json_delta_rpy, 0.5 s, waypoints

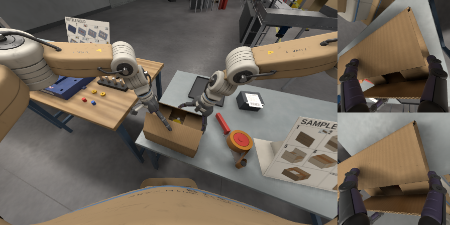R 407 -107 137, 7 28 -96, -76 -61 -23, 126, tips 0 -82 142, 0 83 143. L 407 45 137, -7 -28 -96, 77 60 -23, 126, tips 0 80 143, 0 -84 142. Base. Head 0 52. Camera 98 0 590, 61 0 -79, 0 -100 0

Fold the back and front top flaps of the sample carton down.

{"right": {"position": {"x": 0.3, "y": -13.6, "z": -22.1}, "rotation": {"roll": -8.0, "pitch": 10.0, "yaw": 14.4}, "grip": 0.95, "thumb": {"thumb_x": 0.0, "thumb_y": 18.4, "thumb_z": 7.3}, "index": {"index_x": 0.0, "index_y": -8.0, "index_z": 3.3}}, "left": {"position": {"x": -1.6, "y": 15.0, "z": -21.9}, "rotation": {"roll": 8.1, "pitch": -9.8, "yaw": 14.9}, "grip": 0.98, "thumb": {"thumb_x": 0.0, "thumb_y": -4.8, "thumb_z": 2.1}, "index": {"index_x": 0.0, "index_y": 24.9, "index_z": 9.2}}, "head": {"pan": -0.2, "tilt": 0.1}}
